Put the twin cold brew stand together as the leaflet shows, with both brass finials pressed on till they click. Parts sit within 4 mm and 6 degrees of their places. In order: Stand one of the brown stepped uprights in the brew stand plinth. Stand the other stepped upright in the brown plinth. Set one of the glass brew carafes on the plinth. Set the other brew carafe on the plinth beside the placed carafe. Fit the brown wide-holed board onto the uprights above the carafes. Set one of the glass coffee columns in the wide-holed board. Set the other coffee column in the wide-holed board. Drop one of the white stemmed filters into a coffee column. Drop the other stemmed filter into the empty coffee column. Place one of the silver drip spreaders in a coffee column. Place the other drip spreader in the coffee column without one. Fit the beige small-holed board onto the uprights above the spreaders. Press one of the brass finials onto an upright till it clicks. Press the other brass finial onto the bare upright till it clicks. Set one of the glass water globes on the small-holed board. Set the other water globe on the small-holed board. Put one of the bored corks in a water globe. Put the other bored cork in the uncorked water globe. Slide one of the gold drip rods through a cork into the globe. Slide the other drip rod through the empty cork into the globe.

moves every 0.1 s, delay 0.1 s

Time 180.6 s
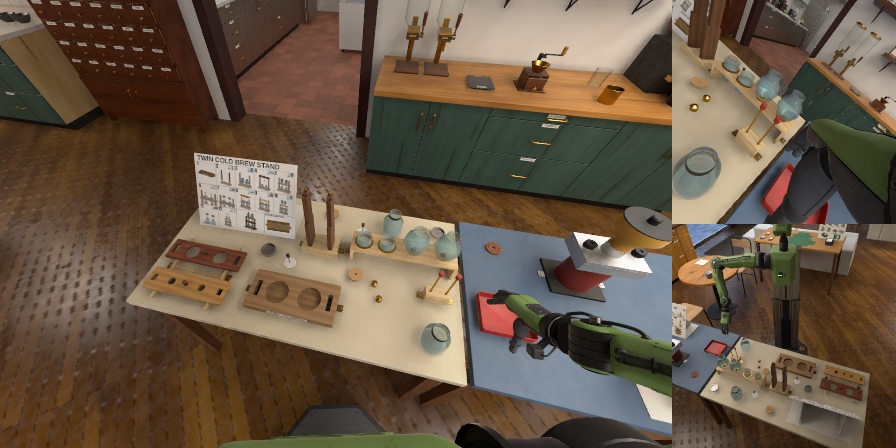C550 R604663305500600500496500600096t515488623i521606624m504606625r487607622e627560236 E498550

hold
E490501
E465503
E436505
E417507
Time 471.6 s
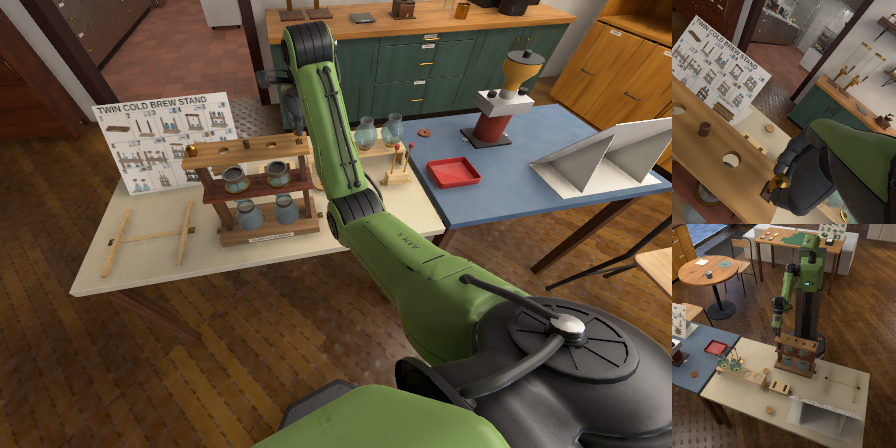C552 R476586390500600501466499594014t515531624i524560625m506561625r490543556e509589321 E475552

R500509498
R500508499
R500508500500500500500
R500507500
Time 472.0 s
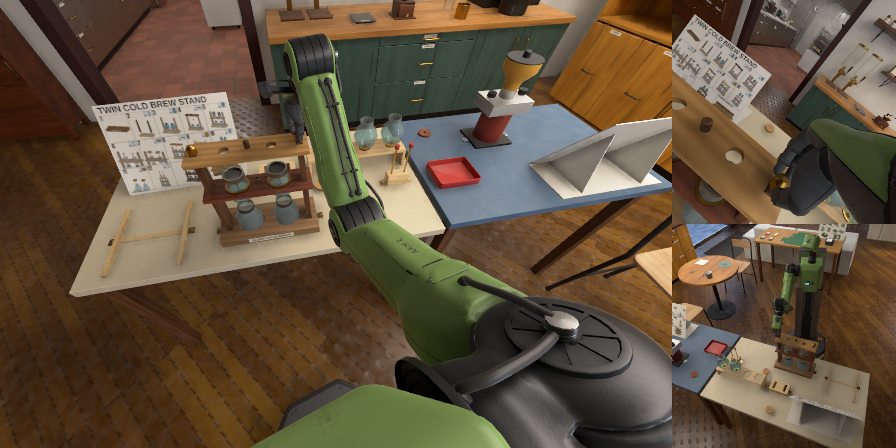C552 R476590389499600502467498594014t515531624i524560625m506561625r490543556e510592319 E475552

R500504500
hold
hold
R500505500t500514496i499493498
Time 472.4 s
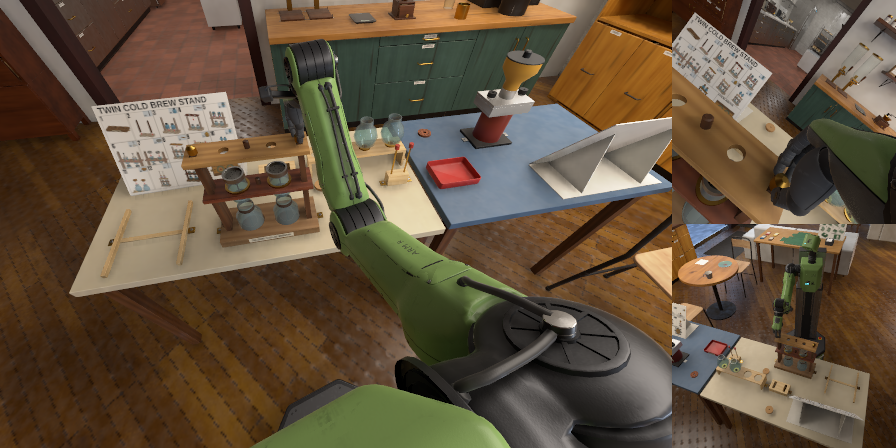C552 R476591389499600502467498594014t515531624i524560625m506561625r490543556e510593319 E475552

R500510500m501493498
R500514500t500515495i499492497
R500516500t501517494i498491497m500492497
R500514500t502519494m499490496
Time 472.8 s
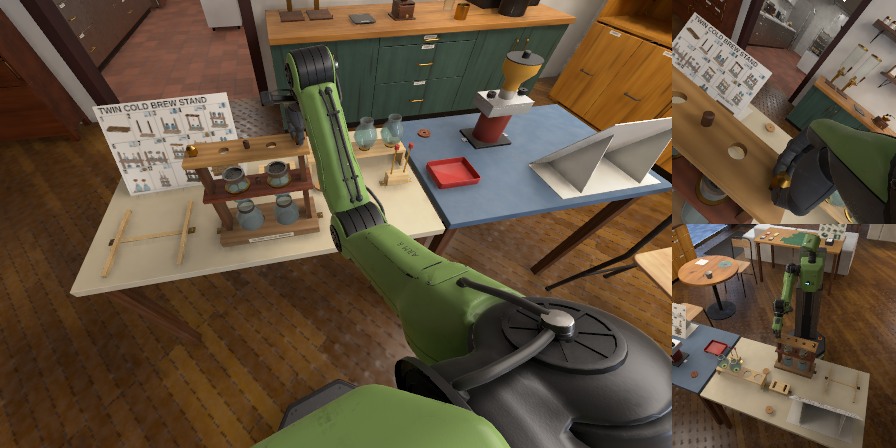C552 R476593390498600503467496594013t514533623i524559625m506561625r490543556e511595319 E475552

R500514501t503520494i498491497
hold
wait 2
R500508501
R500502501
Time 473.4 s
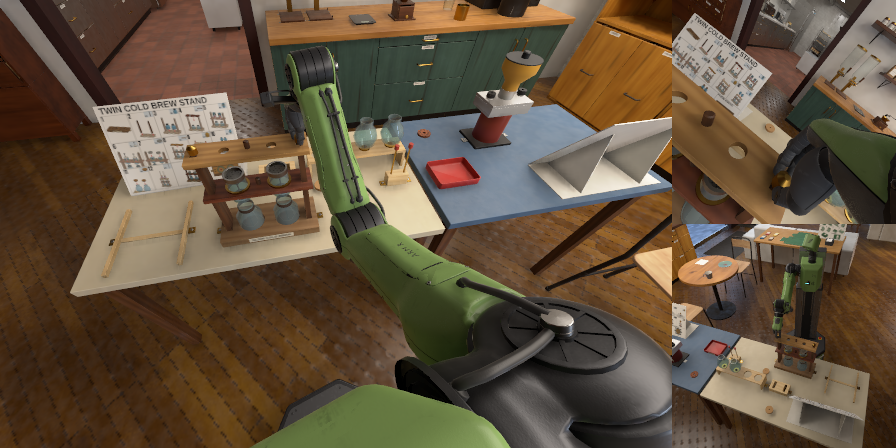C552 R476593390498600503467497594012t514533624i524560625m506561625r490543556e511594319 E475552

R499497502
R499493501
R500493499t502516494i498492497m500491496
R500495499t501513496i499493498m500493497
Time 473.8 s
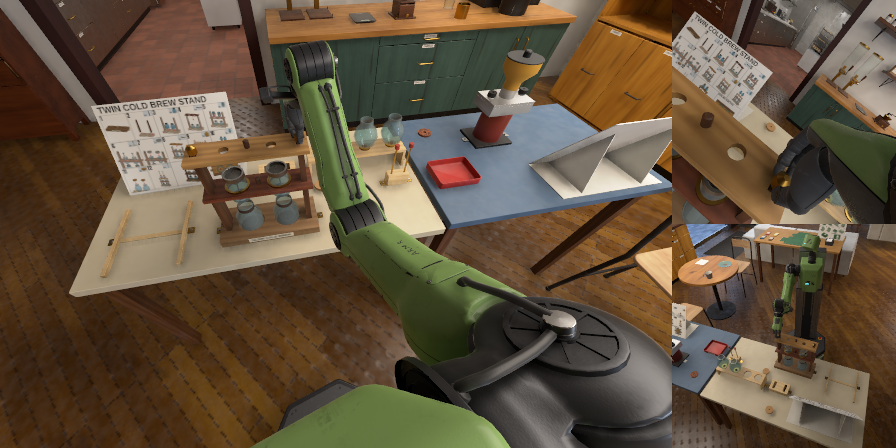C552 R476591389499600502467498594013t515533624i524560625m506561625r490543556e510592319 E475552

hold
hold
R500496500
R500492500
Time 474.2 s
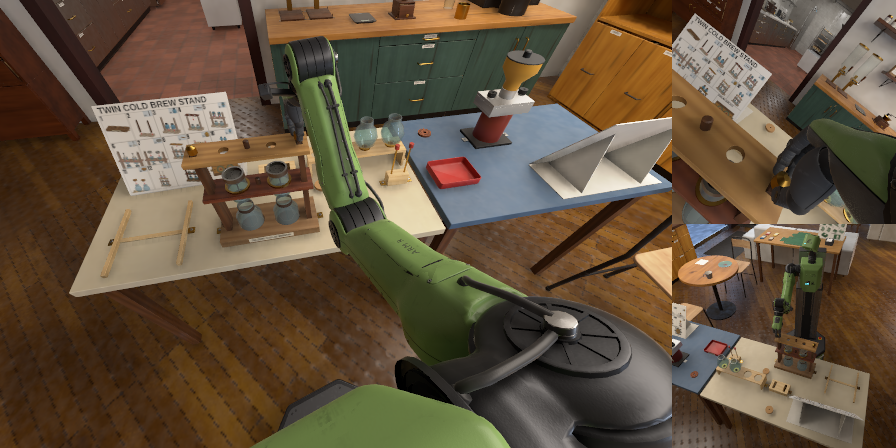C552 R476590389499600502467498594013t515532624i525559625m506561625r490543556e510592319 E475552

R500490500
R500492500
R500495499
hold
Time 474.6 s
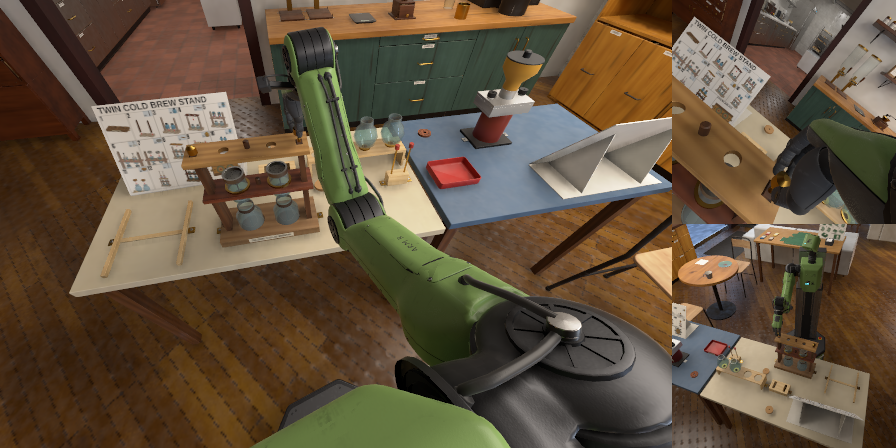C552 R476586389499600502467498594013t514532624i525559625m506561625r490543556e510590320 E475552

hold
hold
R500504500501499500500
R500507500502498499500
R500509499
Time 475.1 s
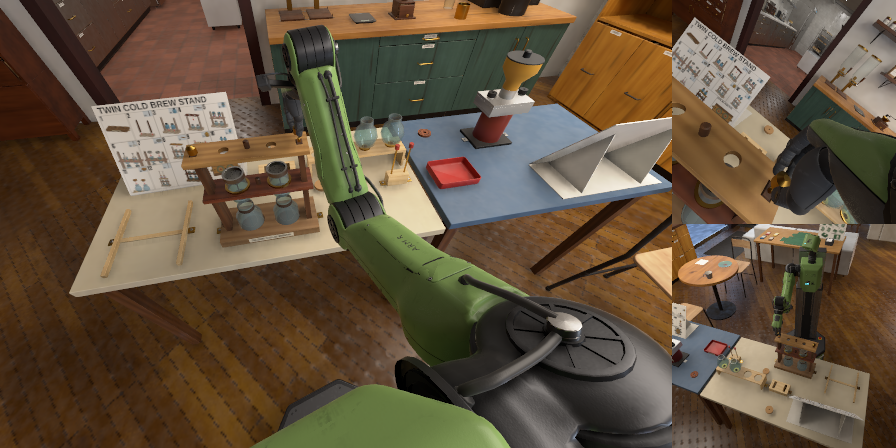C552 R476587389499600503466497594013t514532624i525559625m506561625r490543556e510591320 E475552

R500509499
R500509500
R500508500
R500505500
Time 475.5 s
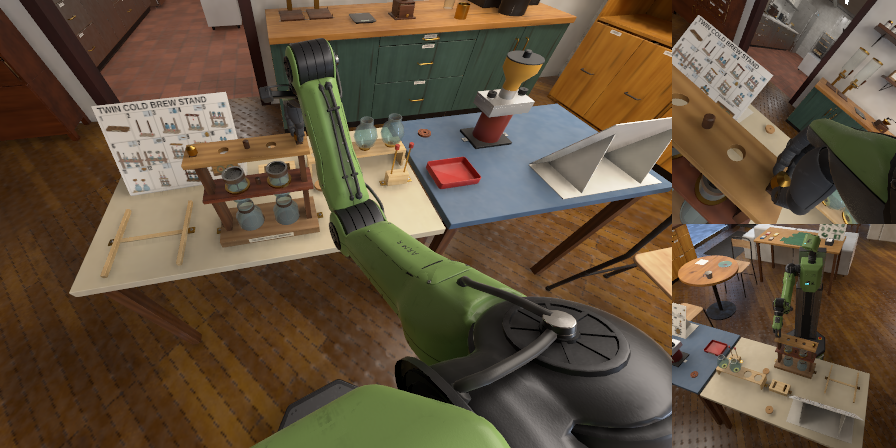C552 R477591389499600503465497594013t514532624i525559625m506561625r490543556e511594318 E475552

hold
hold
R500500499t501510497i498495498m500495498
Rt500504499i499498499m500498499
Rt500499500i500501500m500501500
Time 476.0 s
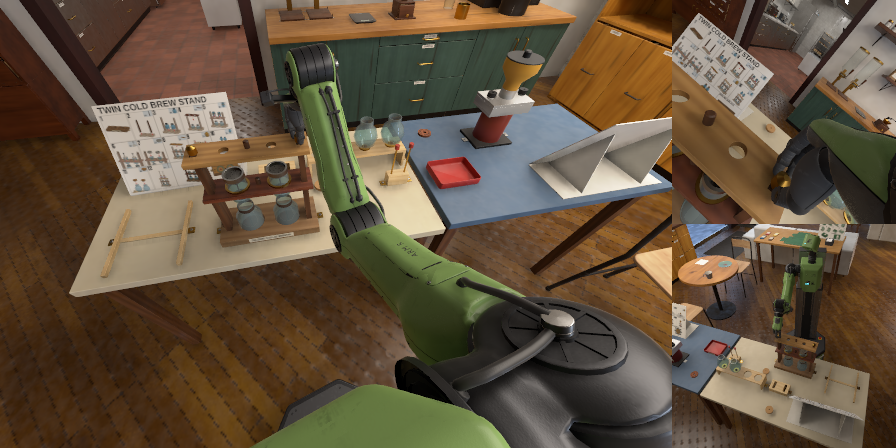C552 R477592389499600503465497594013t514532624i524560625m506561625r490543556e511594318 E475552

Rt500498500i501502500m500502500
Rt500497500i500503500m500503500
Rt500496500i500504500m500504500
Rt500495500i499507500m500506500r500498504
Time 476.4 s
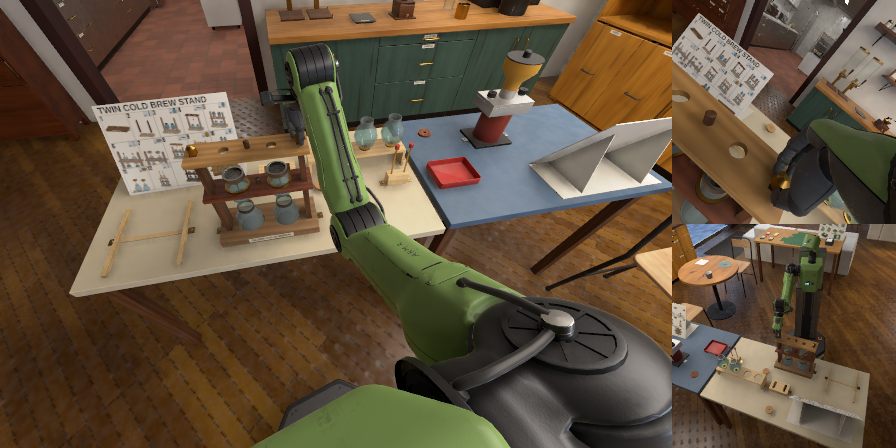C552 R477592389499600503465497594019t514529624i525563625m506564625r490543556e511594318 E475552

Rm500504500r500499505
Rt501498500r500500507
Rr500499506
Rr500499505
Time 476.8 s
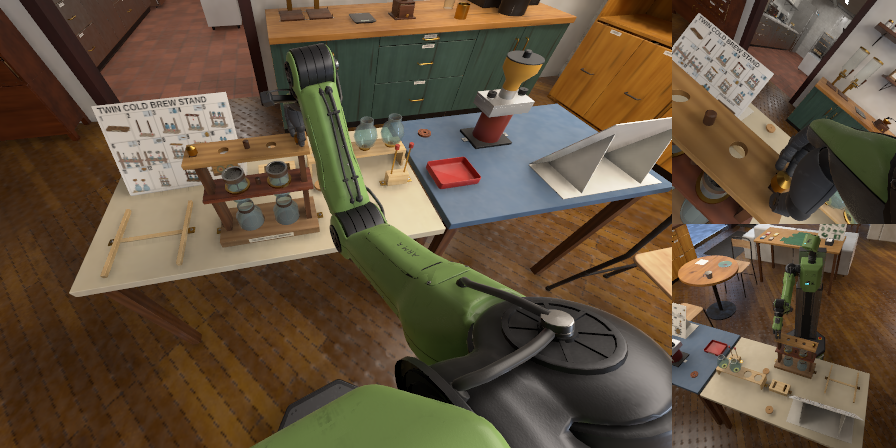C552 R477592389499600503465497594029t515525624i524569625m506569625r490542563e511594318 E475552

hold
hold
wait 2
R500498501
R500496501m501500500
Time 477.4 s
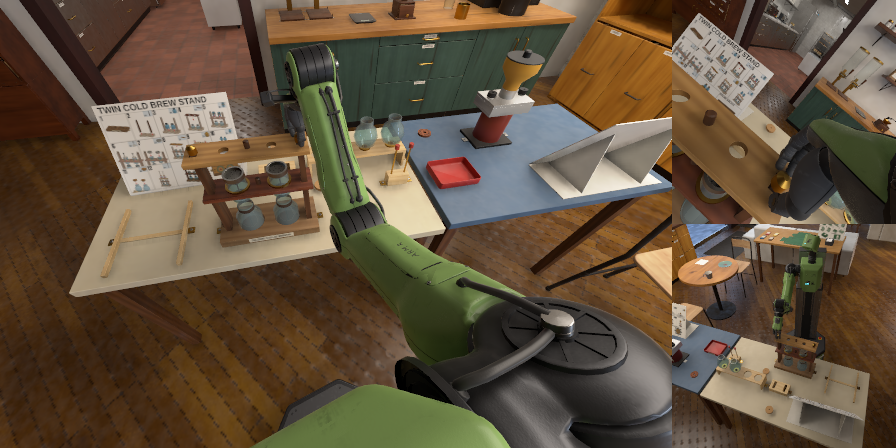C552 R477592389499600503465497594029t515525624i524569625m506569625r490541565e511594318 E475552

R500496500
hold
hold
hold
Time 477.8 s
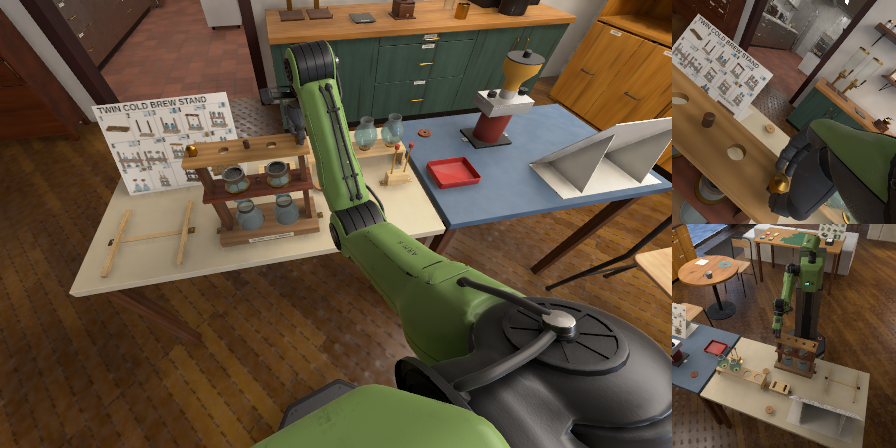C552 R477591389499600503465497594029t515525624i524569625m507569625r490541565e510593319 E475552

Rt500504500i500495500m500495500
hold
Rt500504500i500495500m500495500
Rt500503500i500495500m500495500
Rt500503500i500495500m500495500
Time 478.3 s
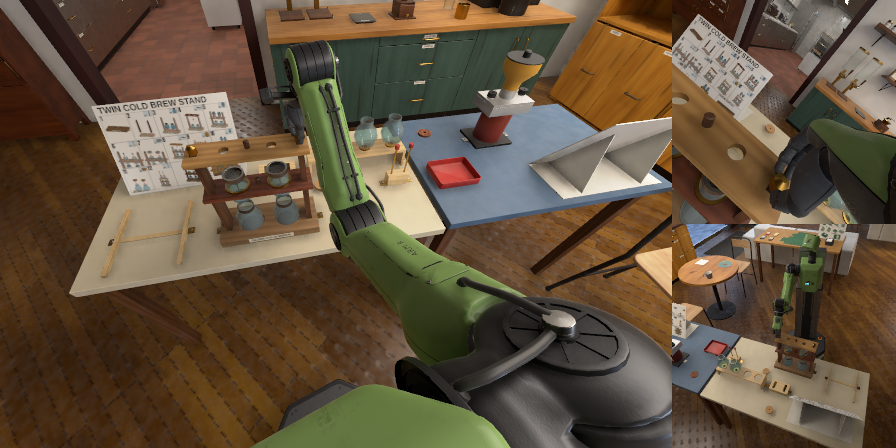C552 R477591389499600503465497594019t515529624i524563625m507563625r490541565e510593319 E475552

Rt500503500i500495500m500497500
Rt500503499i499498499m499498499
Rt501510497i499496498m499495497r500500498
Rt501517495i498493497m499492496r500500497
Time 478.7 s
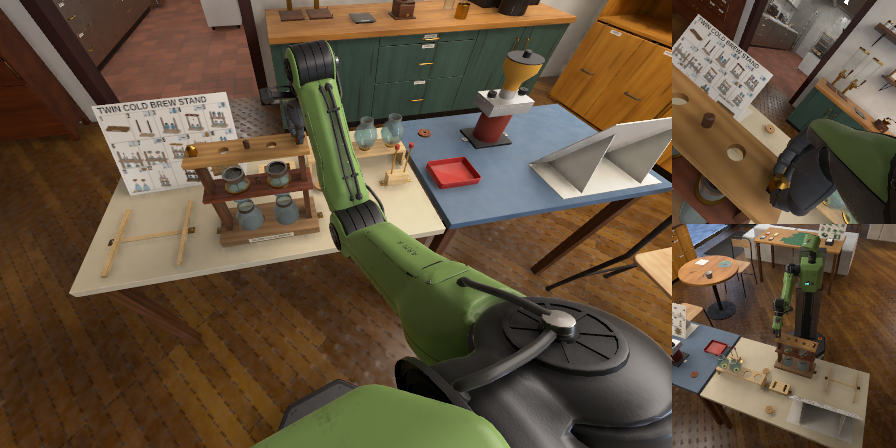C552 R477591389500600503465497594015t515531624i524561625m506561625r490541564e510593319 E475552

Rt501518494i499491497m500492496
Rr500500497
Ri499491497m500491497r500500497
Rt501516495
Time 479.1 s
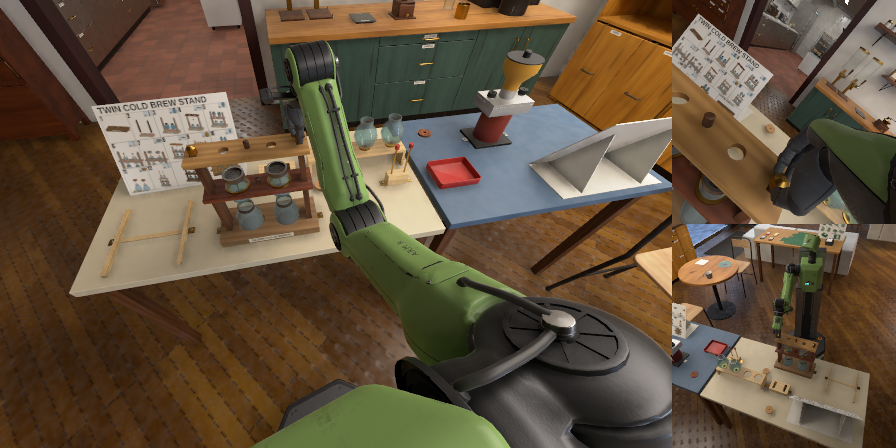C552 R477591389500600503465497594014t515532624i524561625m506561625r490541561e510594319 E475552

Rr500500497
hold
R500503500t501518494i498490497m499490496r500501497
R500507500t501519493m499490495
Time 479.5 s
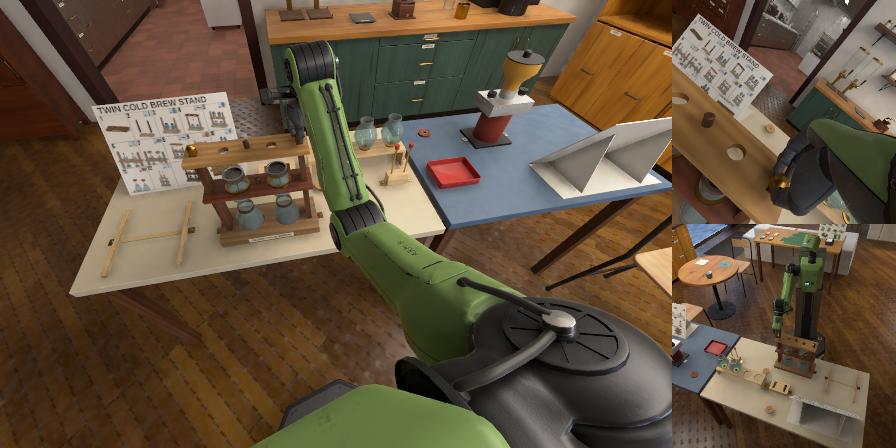C552 R477591389499600504465496594014t515532624i524560625m506560625r490541558e510594319 E475552

R500512500
R500516501r500501499
R500517501
hold
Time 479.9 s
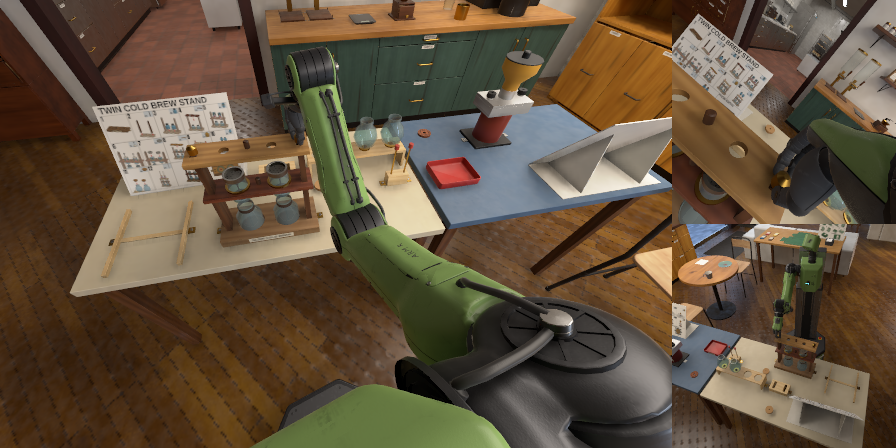C552 R476593390499600505465495594012t515533623i524560625m505560624r490542556e511595318 E475552

hold
hold
R500507501
R500501501
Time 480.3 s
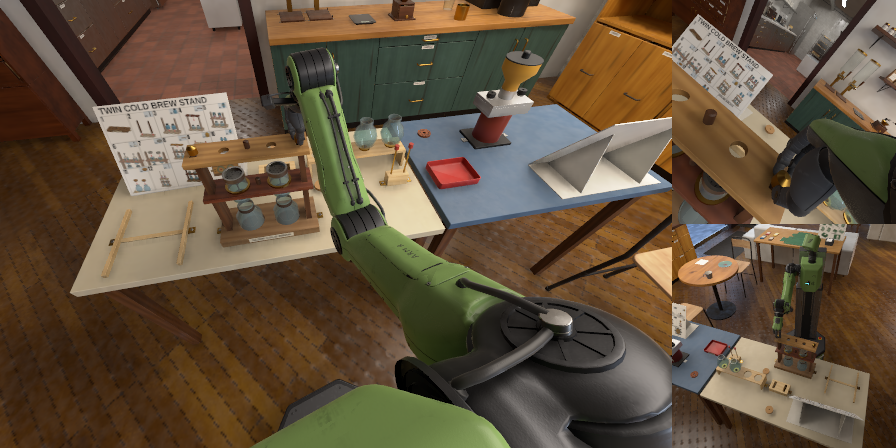C552 R476593390499600505465495594012t515533623i525560625m505560624r490543556e511595319 E475552

R500496502
R500492501
R500492500
hold
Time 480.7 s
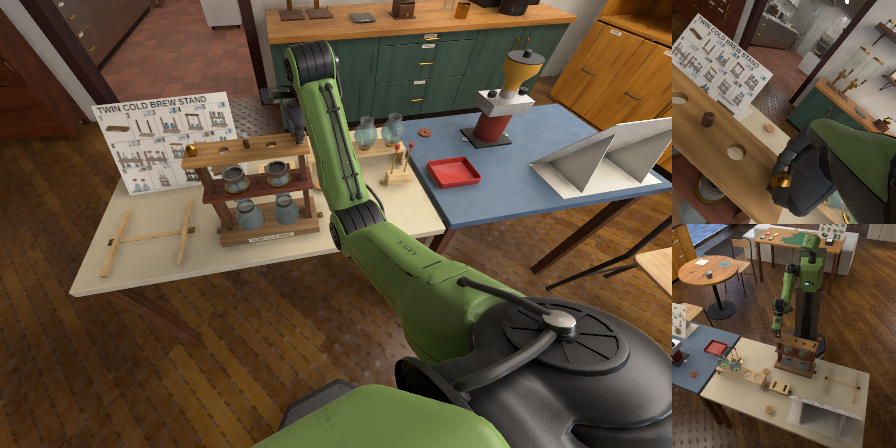C552 R477590389500600503465497594012t515533623i525560625m505560624r490543556e510593319 E475552

hold
hold
R500496500
R500492500
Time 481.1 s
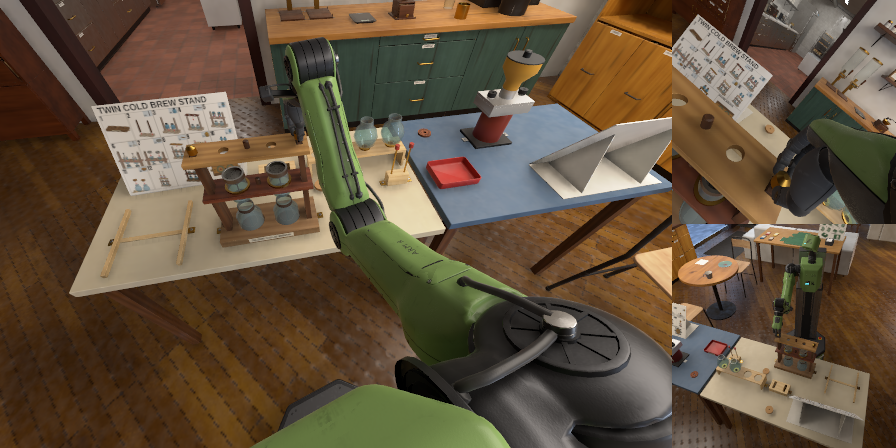C552 R477590389500600503465497594012t515533623i525560625m505560625r490543556e510593319 E475552

R500490500
R500491500
hold
R500498500
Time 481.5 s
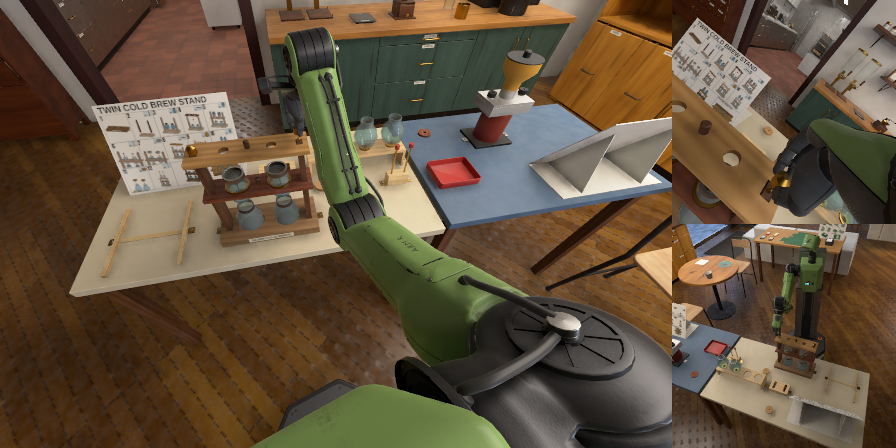C552 R477586390499600504465497594012t515533623i525560625m505560625r490543556e510590320 E475552

hold
Rt503518494
R500501500
R500504499501500501500
R500507498502501501500
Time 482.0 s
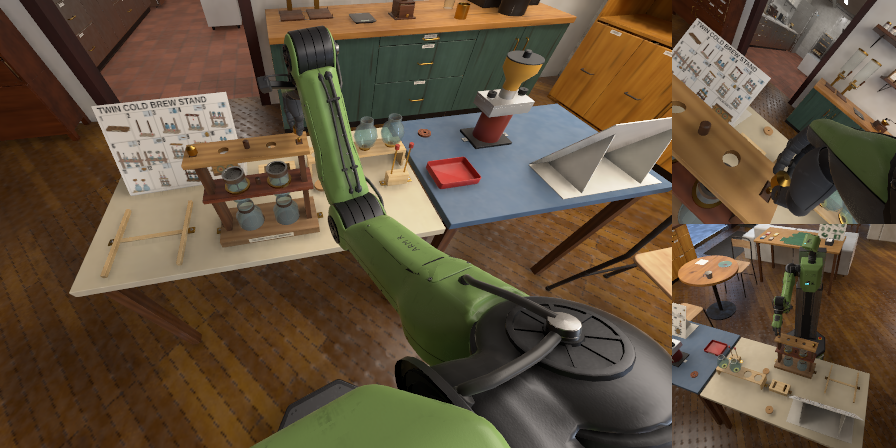C552 R477587390499600504465496594012t515533623i525560625m505560625r490543556e510591320 E475552

R500509498502501501500
R500509499
R500510499501500500500
R500508499
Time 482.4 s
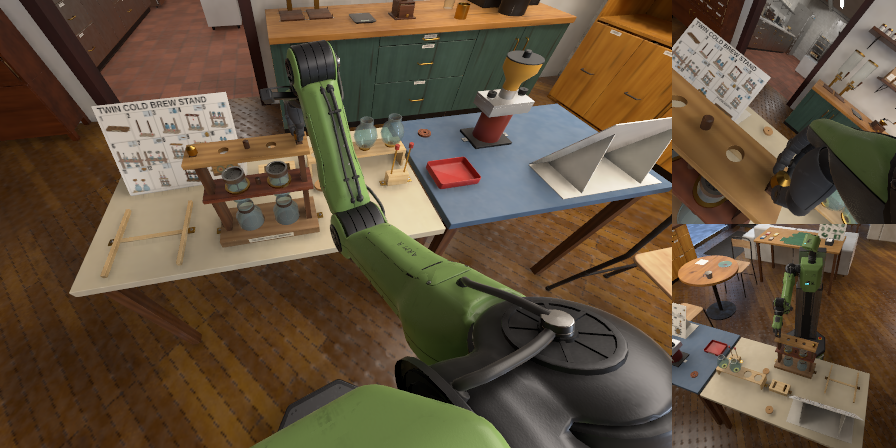C552 R477591389498600506466494594012t515533623i525560625m505560625r490543556e511595318 E475552

R500505500
R499502500
hold
hold
hold
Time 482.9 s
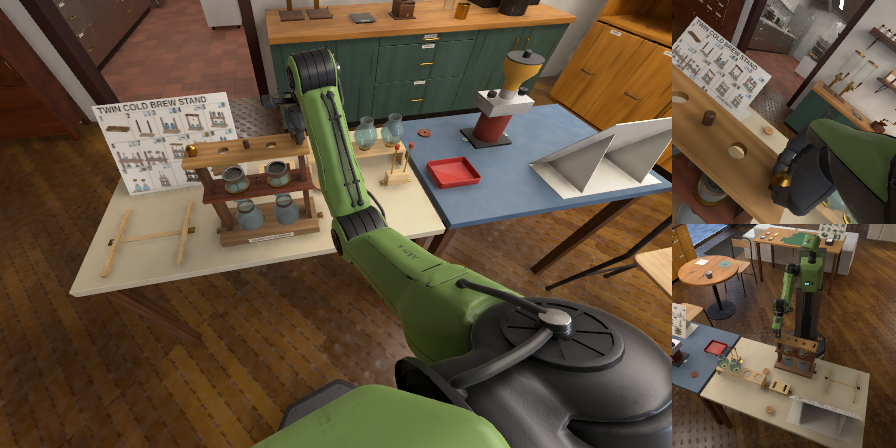C552 R477592389498600506466493594012t515533623i525560625m505560625r490543556e511596317 E475552

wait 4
R500501500t501509497i499495498m500495498
Rt500501500i500499500m500499500
Rt500498500i500502500m500502500
Rt500497500i500503500m500503500
Rt500497500i500504500m500504500
Rt500496500i500504500m500504500
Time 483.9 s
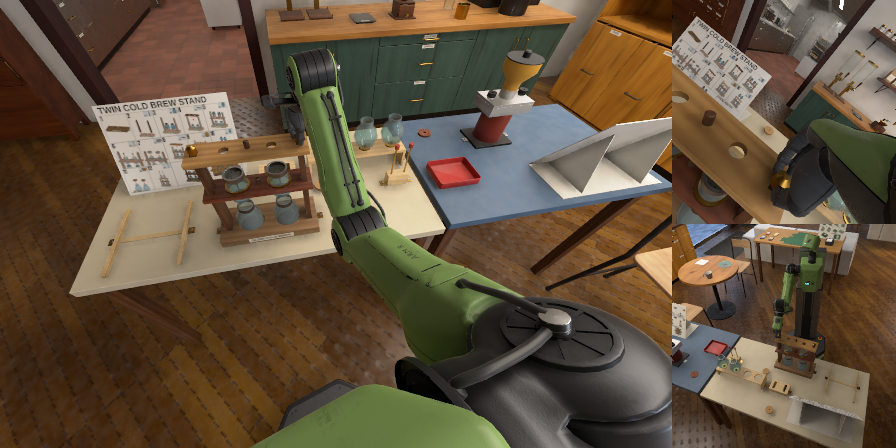C552 R477592389498600506466493594017t515531623i525563625m505563625r490543556e511596317 E475552

hold
Rt500496500
hold
hold
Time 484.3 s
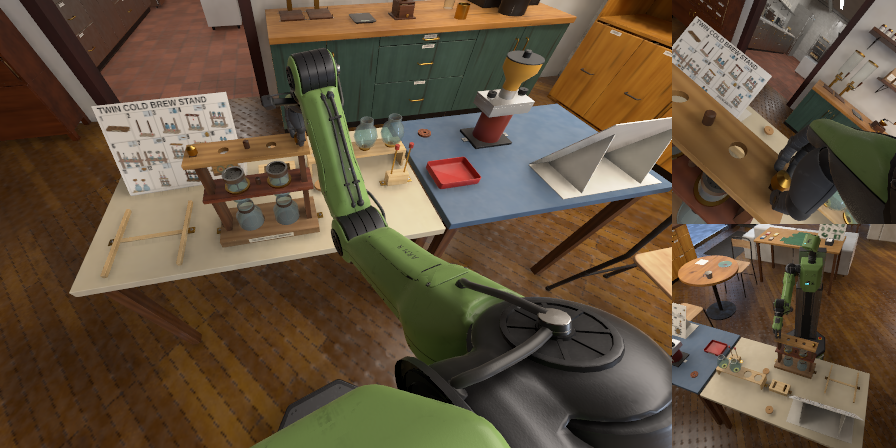C552 R477592389498600506466494594024t515527623i525566625m505566625r490543556e511596317 E475552

R500497499
R500491499500500500500
R499487500t500500501i500502500r500499502
R499487501i499502500m501501500r500499505
R499491500t500500501i499501500r500498506
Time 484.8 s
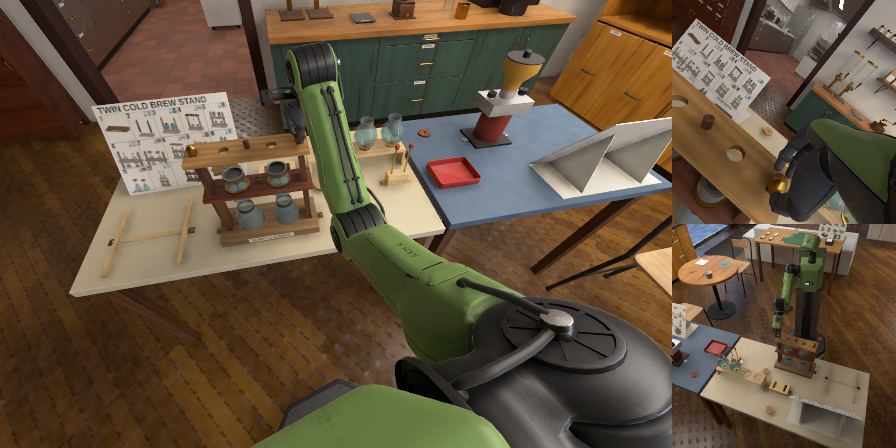C552 R477589389498600506466494594025t515526624i525567625m505566625r490542557e510593319 E475552

R500495500m501501501r500498506
Rr500499505
Rm500501500
hold
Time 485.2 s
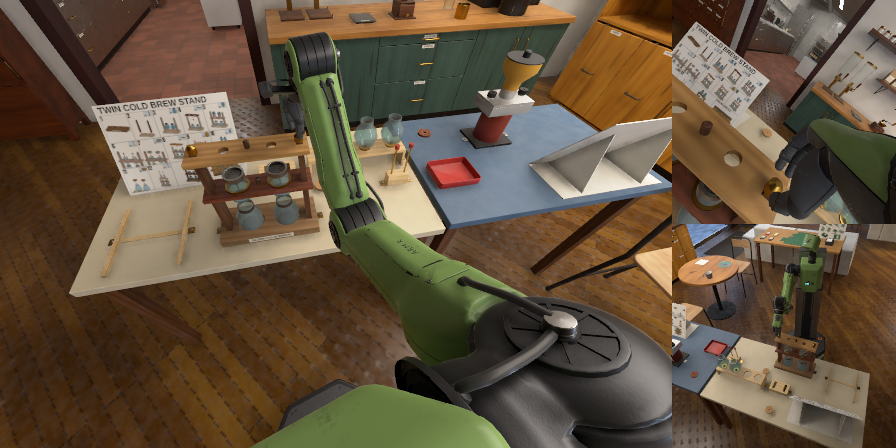C552 R477587389498600506465494594027t515526624i524568625m506568625r490540565e510593319 E475552

Rt500508500i500492500m500493500r500500501
Rt500504499i499498499m500498499
Rt502518495i498491498m500491497r500500498
Rt500504500i500495500m500495500r500500501
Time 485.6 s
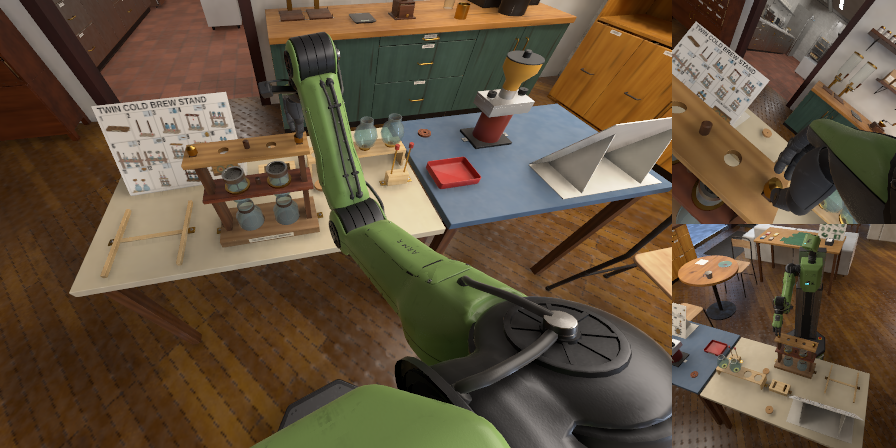C552 R477587389498600506466494594014t515534623i523563624m506563624r490540565e510593319 E475552

Rt500499501i501498501m500498501r500500501
Rt499496503i501498501m500498502
Rt500499500i500499500m500499500
Rt502518493i498490496m499491496r500500498
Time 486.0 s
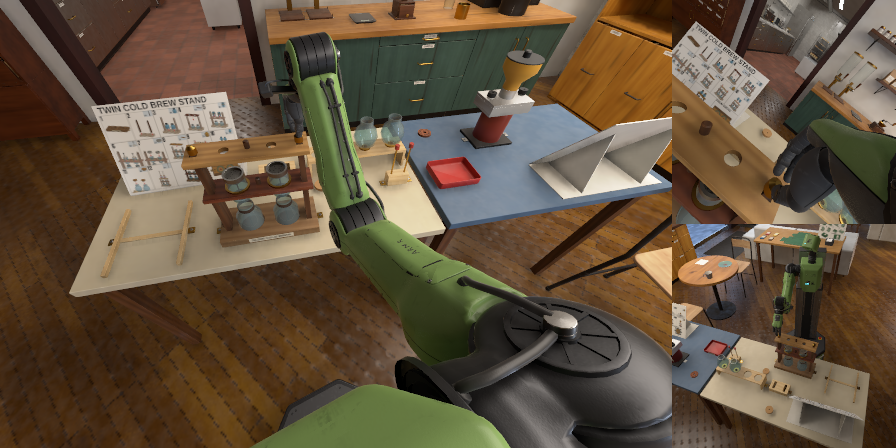C552 R477587389498600506466494594009t515535624i524558625m506559625r490540566e510593319 E475552

Rt500502500i500498500m500498500r500500499
Rt501510497i499495498m500495498r500500499
Rt501509497i499496499m500496499r500500497
Rt499495502i500503501m500502501r500500501
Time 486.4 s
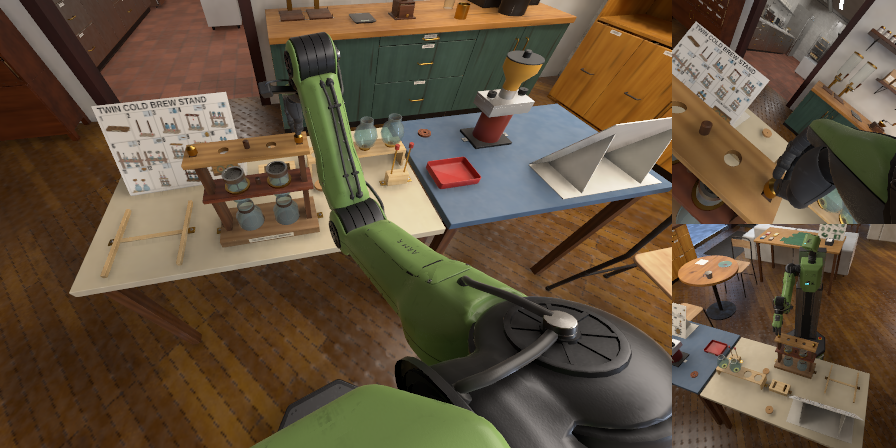C552 R477587389498600506466494594000t516544622i523554624m506553623r490540564e510593319 E475552

Rt499495502i500502501m500502502r500500499
Rt499493503i501502501m500504502r500500502
hold
hold
R500502500r500500501
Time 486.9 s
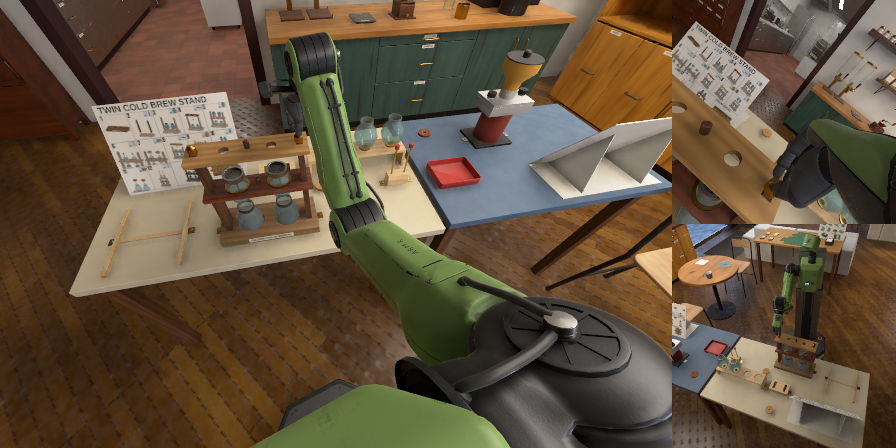C552 R477587389498600506466494594005t515537625i524557625m506557625r490540565e510593319 E475552

R500506500
R500508500
R500510499
R500513499m501500500
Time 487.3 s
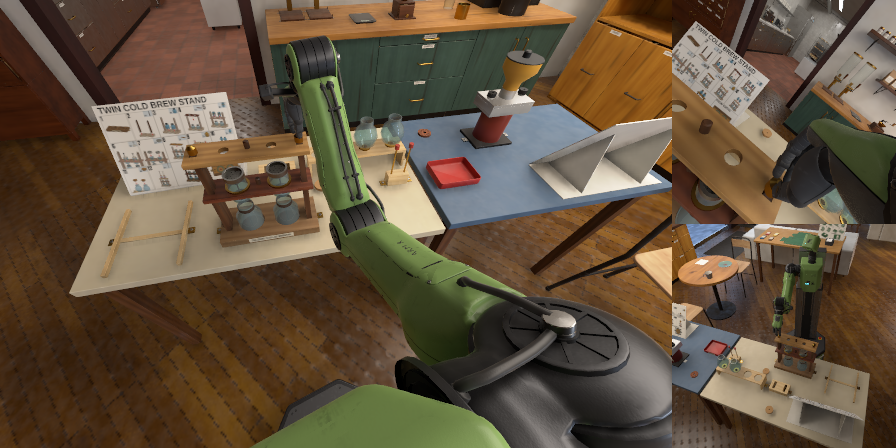C552 R476588390498600507466493594005t515537625i524557625m506557625r490540566e510594319 E475552

R500517500t501500499
R500518500m501499501
Rm500499502
Rt500501500m500502502
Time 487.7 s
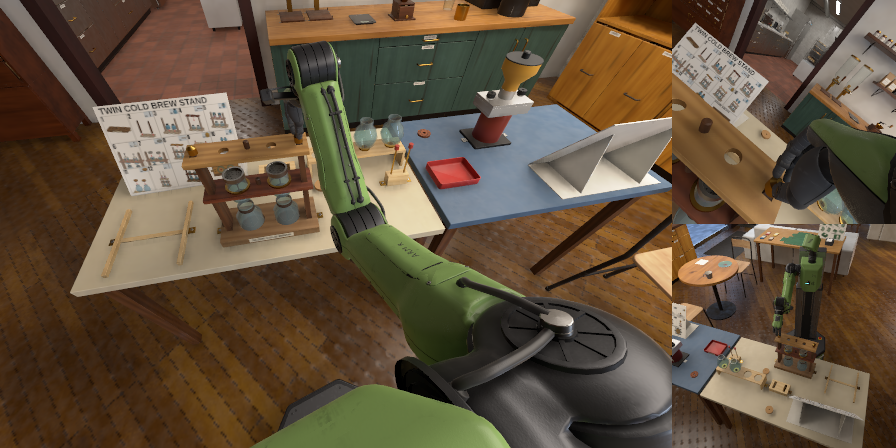C552 R476589390497600509466491593006t515536624i524557625m507558624r490540566e511595319 E475552

Rt500507498i499497499m499500500r500500499
Rr500500497
hold
R499516501
Rr500501499
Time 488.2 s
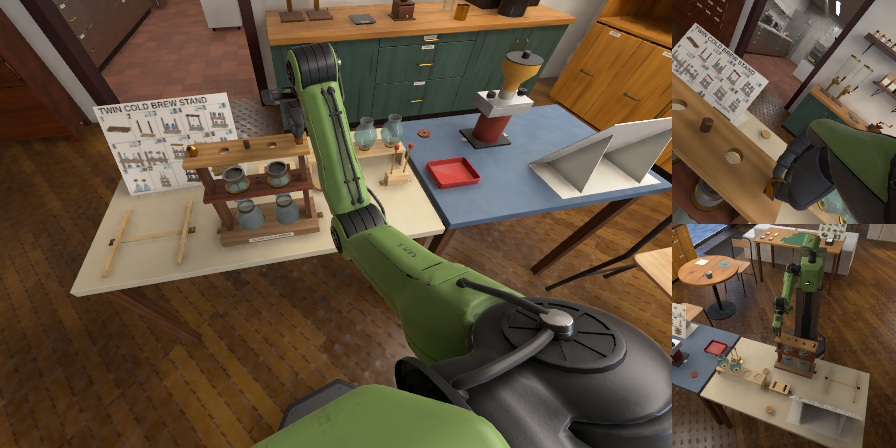C552 R476589390497600509466491593005t514538623i523557625m506559623r490540563e511595319 E475552

hold
Rt501503500i500498500m500499501
Rt500501500i500500501m500499500r500499501
Rt500498500i500502500m500502500
Rt500497499i500503499m500503500
Rt500495500i500505499m500504500
Rt500489501i500511500m500510502
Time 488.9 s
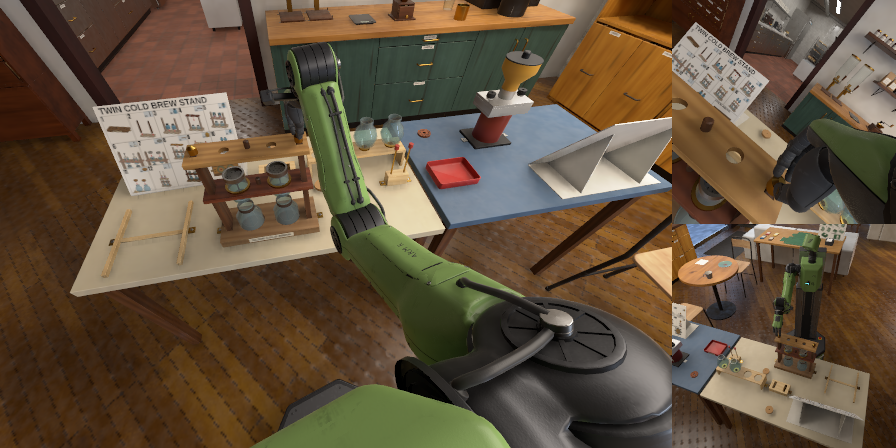C552 R476589390497600508466491594007t514537622i523559625m506560621r490540564e511595319 E475552

Rt501485502i500513501m500513504r500500501
Rt501486502i500511501m501512504r500500502
Rt501494501i500503500m501503502
Ri500498500m500496500
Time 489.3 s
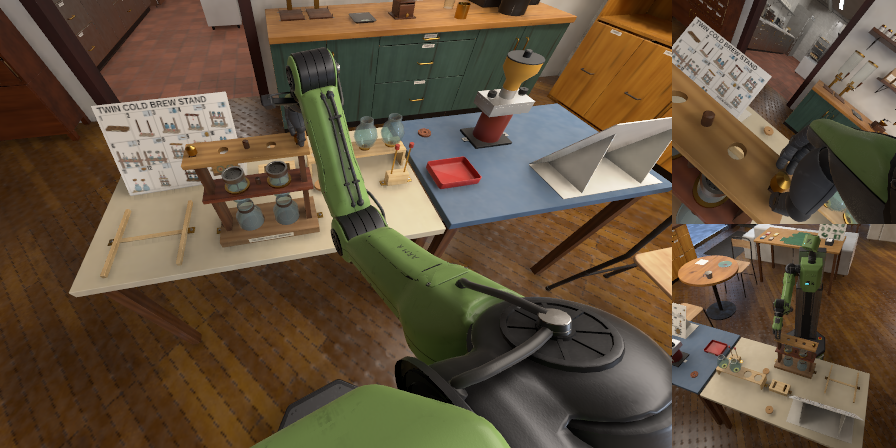C552 R476592389498600506466493594033t515525624i524572626m506574626r490540565e511596317 E475552

R500502499t501500501i500499500m500499500
Rt501508499i500496499m500497499r500501499
Rt500499500i500499500m500499500r500500501
Rm500498500r500500501
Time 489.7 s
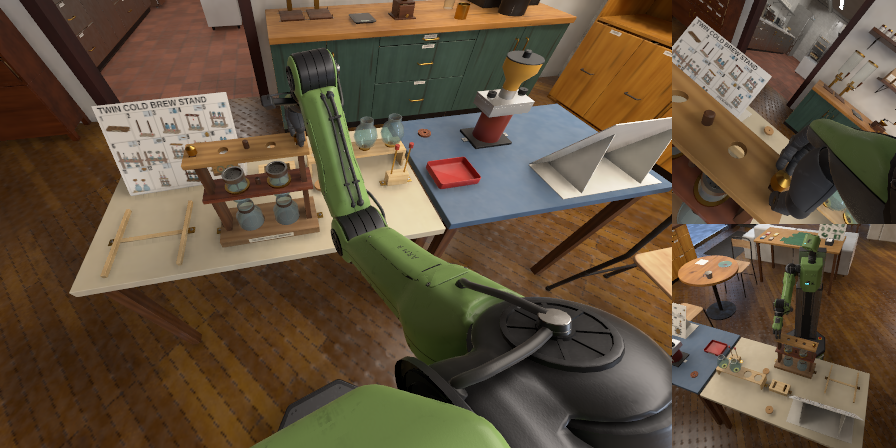C552 R477592389498600506466494594025t515529624i524568625m506570625r490540565e511596317 E475552

Rt500495501
Rt500495501
R500500500t500495501
R500497500
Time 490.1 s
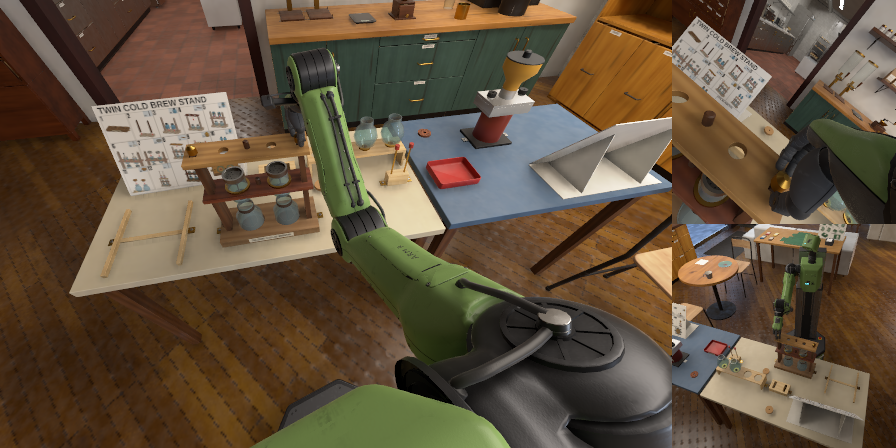C552 R476592389498600506466494594028t515526624i524569625m506569625r490540566e511596317 E475552

R500496500t500496501
Rt500499500
Rt500502500
hold
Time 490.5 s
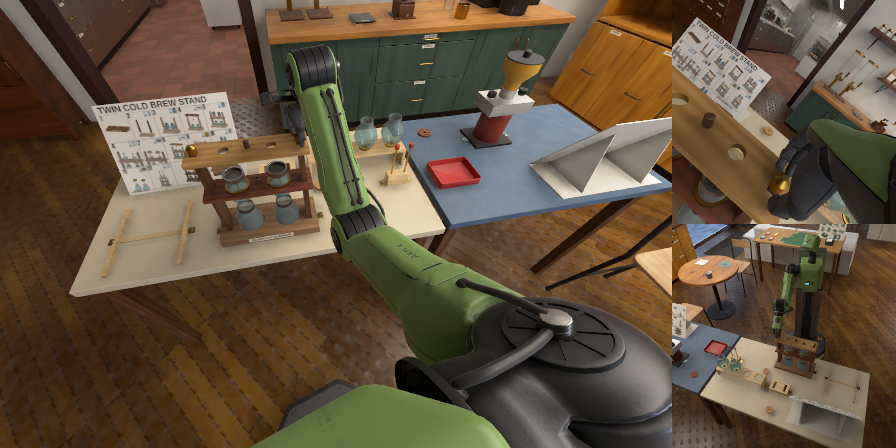C552 R477591389498600506466494594031t515523625i524569625m506569625r490540566e511595318 E475552

hold
Rt500506500i500495500m500495500
Rt500506500
Rt500506500i500495500m500495500
Rt500505500i500495500m500495500
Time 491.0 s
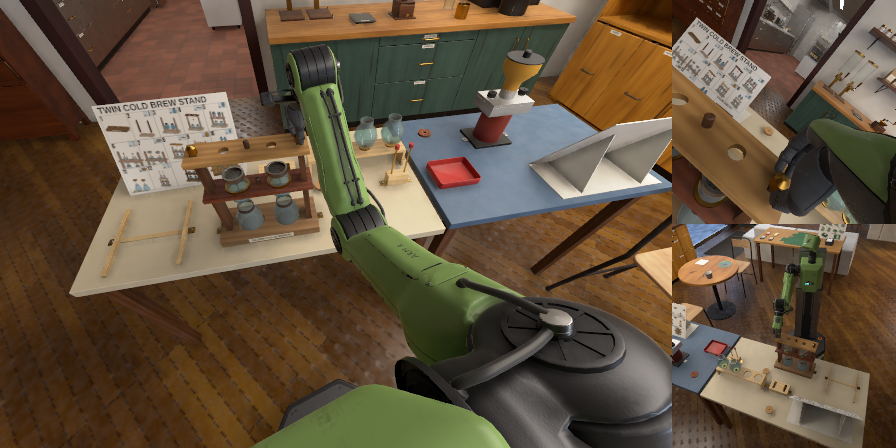C552 R477591389498600506466494594020t515530625i524564625m506564625r490540566e511595318 E475552

Rt500505500i500495500m500495500
Rt500501500i500499500m500499500
Rt501508497i499497498m500497498r500500499
Rt501515494i499493497m500494496r500500497
Rt502520493i499491497m499491496
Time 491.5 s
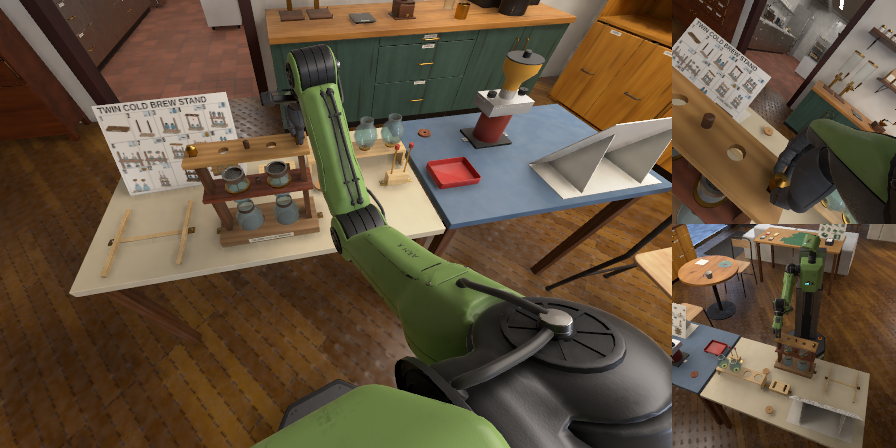C552 R477591389498600506466494594016t515532625i524563625m506563625r490540566e511595318 E475552

Rt502518494r500500497
Rr500500497
Ri498491497r500500497
Rr500500497
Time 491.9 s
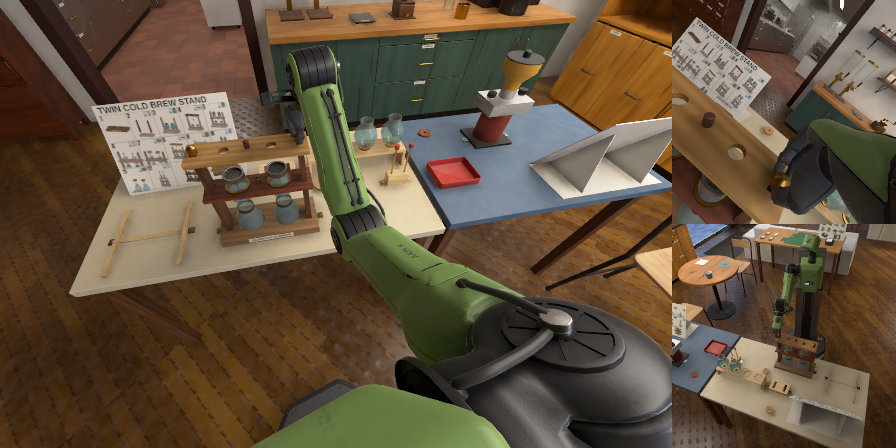C552 R477591389498600506466494594014t515533624i524562625m506562625r490540562e511595318 E475552

hold
Rm500493497r500501497
hold
hold
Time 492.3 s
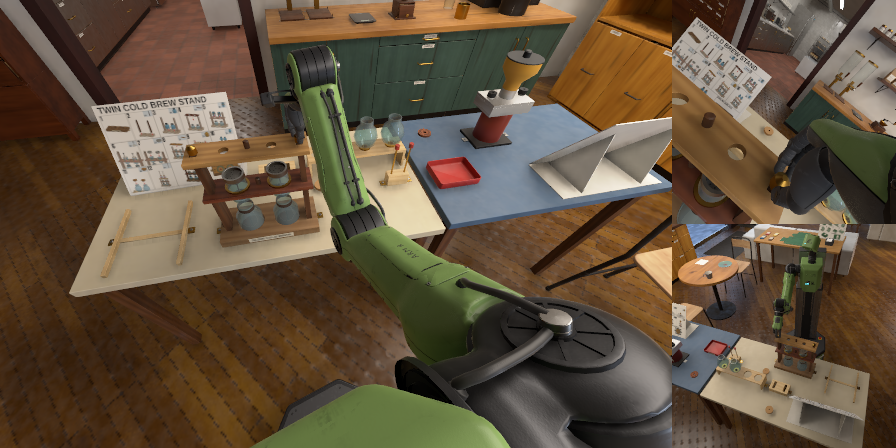C552 R477591389498600506465494594014t515533624i524562625m506562625r490541558e511595318 E475552

R500499500r500501498
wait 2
R500497500r500501499
R500495500
hold
